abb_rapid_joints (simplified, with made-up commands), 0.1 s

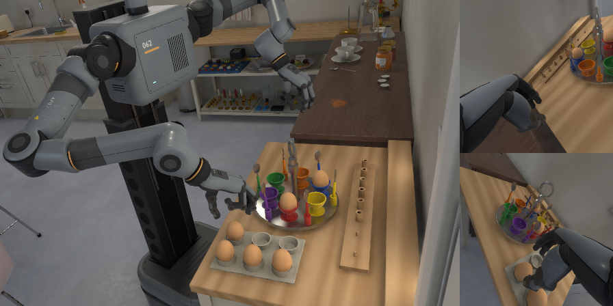R joints 6 65 -19 121 68 -56 -11, 506 -259 96, 0 0 -100, 70 71 0, 58, tips 17 10 124, 27 84 125, 6 85 124, -13 40 66. L joints 65 92 -73 131 -126 56 -110, 460 198 162, 0 -1 -100, -100 0 0, 23, tips 17 -27 123, 25 -66 125, 6 -66 124, -13 -41 67. Torso joints 681. Base. Camera 971 -782 655, -56 66 -50, 81 57 -14
T_ROB_R: MoveAbsJ [5.6,64.6,-18.6,120.5,68.3,-56.3,-10.5], v10, fine, tool0;
T_ROB_R: g_MoveTo 58.3;
T_ROB_R: Set_thumb [16.9,9.5,123.7];
T_ROB_R: Set_index [27.0,84.2,124.7];
T_ROB_R: Set_middle [5.6,84.6,124.3];
T_ROB_R: Set_ring [-13.1,40.0,66.5];
T_ROB_L: MoveAbsJ [64.8,91.6,-73.0,131.5,-125.8,56.4,-109.9], v10, fine, tool0;
T_ROB_L: g_MoveTo 22.6;
T_ROB_L: Set_thumb [17.2,-27.2,123.3];
T_ROB_L: Set_index [25.3,-66.5,124.6];
T_ROB_L: Set_middle [5.6,-66.0,124.1];
T_ROB_L: Set_ring [-13.1,-40.5,66.6];
Set_torso [681.3];
Set_base [0.0,0.0,0.0];

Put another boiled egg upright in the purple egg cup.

T_ROB_R: MoveAbsJ [4.6,63.6,-19.4,119.1,67.5,-54.4,-12.1], v80, fine, tool0;
T_ROB_R: Set_thumb [17.0,9.4,123.7];
T_ROB_R: Set_index [26.5,83.8,124.6];
T_ROB_R: Set_middle [5.6,84.7,124.1];
T_ROB_R: Set_ring [-13.2,39.9,66.4];
T_ROB_L: MoveAbsJ [64.8,91.5,-73.0,131.4,-125.8,56.4,-109.9], v10, fine, tool0;
T_ROB_L: Set_thumb [17.3,-27.1,123.3];
T_ROB_L: Set_index [25.2,-66.5,124.5];
T_ROB_L: Set_middle [5.6,-66.1,124.1];
T_ROB_L: Set_ring [-13.2,-40.5,66.0];
